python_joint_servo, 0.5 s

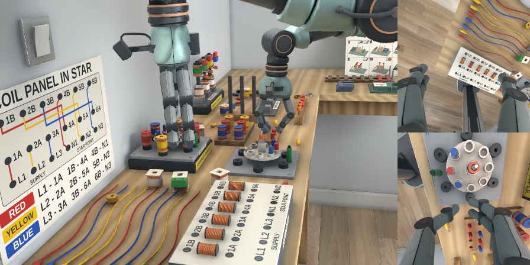R joints -25 29 107 26 -78 34, 301 -363 885, 5 -1 -100, 90 -43 5, 16, tips 0 -17 145, 12 16 147, -12 16 147. L joints 39 -14 69 -11 -109 95, 599 129 1081, 0 0 -100, 0 -100 0, 126, tips 0 75 145, 12 -74 147, -12 -74 147. Torso joints 915. Base. Camera 639 792 1288, -10 -94 -32, -99 13 -5
right.servo_j([-0.430, 0.505, 1.873, 0.448, -1.354, 0.594])
right.gripper.move(0.016)
right.move_thumb(0.000, -0.017, 0.145)
right.move_index(0.012, 0.016, 0.147)
right.move_middle(-0.012, 0.016, 0.147)
left.servo_j([0.686, -0.237, 1.206, -0.193, -1.901, 1.661])
left.gripper.move(0.126)
left.move_thumb(0.000, 0.075, 0.145)
left.move_index(0.012, -0.074, 0.147)
left.move_middle(-0.012, -0.074, 0.147)
torso.move(0.915)
base.move(0.000, 0.000, 0.000)

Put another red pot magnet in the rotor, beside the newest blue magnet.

right.servo_j([-0.502, 0.875, 1.678, 0.843, -1.116, 0.211])
right.move_thumb(0.000, -0.016, 0.145)
right.move_middle(-0.012, 0.015, 0.147)
left.servo_j([0.686, -0.236, 1.207, -0.192, -1.901, 1.661])
